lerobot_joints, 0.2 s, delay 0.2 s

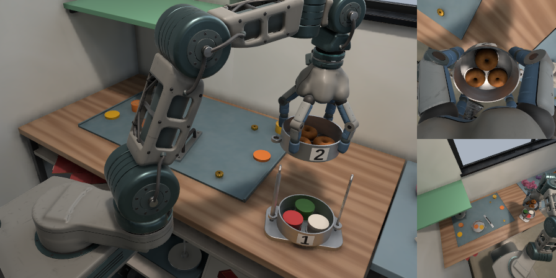R joints 68 -39 15 77 10 88 61, 457 -352 255, -1 0 -100, -16 -99 0, 125, tips 0 -72 158, 71 0 158, 0 72 158, -72 0 158. Torso joints 584. Base. Camera -223 -524 667, 70 46 -55, 56 -83 2
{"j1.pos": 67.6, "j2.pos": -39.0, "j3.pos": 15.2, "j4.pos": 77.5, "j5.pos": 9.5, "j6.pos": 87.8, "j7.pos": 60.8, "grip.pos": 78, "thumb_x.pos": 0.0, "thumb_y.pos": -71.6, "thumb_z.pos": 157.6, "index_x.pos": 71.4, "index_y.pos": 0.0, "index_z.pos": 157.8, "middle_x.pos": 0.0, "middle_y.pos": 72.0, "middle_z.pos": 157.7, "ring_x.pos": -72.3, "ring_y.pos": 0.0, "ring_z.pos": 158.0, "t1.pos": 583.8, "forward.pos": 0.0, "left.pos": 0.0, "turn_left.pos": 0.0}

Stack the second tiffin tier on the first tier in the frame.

{"j1.pos": 73.5, "j2.pos": -38.5, "j3.pos": 15.2, "j4.pos": 79.8, "j5.pos": 1.4, "j6.pos": 85.2, "j7.pos": 75.8, "grip.pos": 68, "thumb_x.pos": 0.0, "thumb_y.pos": -50.5, "thumb_z.pos": 157.5, "index_x.pos": 37.6, "index_y.pos": 0.0, "index_z.pos": 155.8, "middle_x.pos": 0.0, "middle_y.pos": 37.2, "middle_z.pos": 155.7, "ring_x.pos": -38.0, "ring_y.pos": 0.0, "ring_z.pos": 155.9, "t1.pos": 584.0, "forward.pos": 0.0, "left.pos": 0.0, "turn_left.pos": 0.0}
